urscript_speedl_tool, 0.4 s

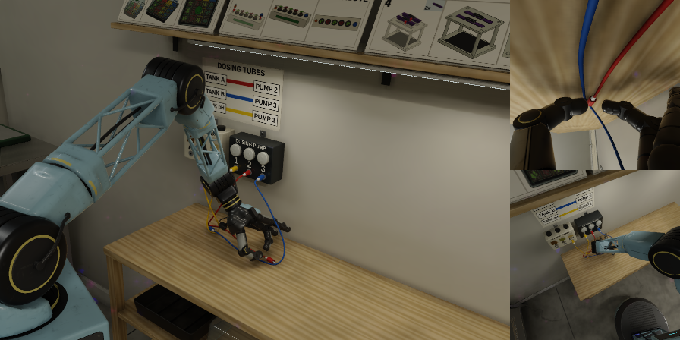R 67 789 1272, 58 78 -23, 51 -13 85, 21, tips 0 -23 158, 30 123 158, 0 21 160, -30 120 161. Base. Camera 1632, 2 37 93, 100 -5 0

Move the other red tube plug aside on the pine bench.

speedl(in_tool([-0.019, -0.002, -0.004, 0.00, 0.00, 0.00]), a=5)
rq_move(217)
set_thumb([0.000, 0.007, -0.002])
set_index([0.000, 0.000, 0.000])
set_middle([0.000, -0.003, 0.000])
set_ring([0.000, 0.000, 0.000])
set_base([0.000, 0.000, 0.000])
